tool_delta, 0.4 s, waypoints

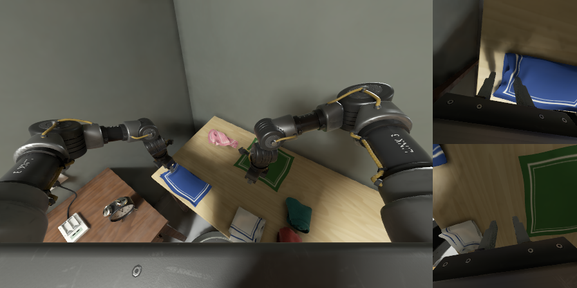R 164 622 285, 0 100 0, 56 0 83, 34. L -258 699 376, 3 100 -2, 82 -4 -57, 39. Base. Head 0 52. Camera 1503, 0 79 61, 100 0 0

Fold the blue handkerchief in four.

R500500500 L503507506501500500500
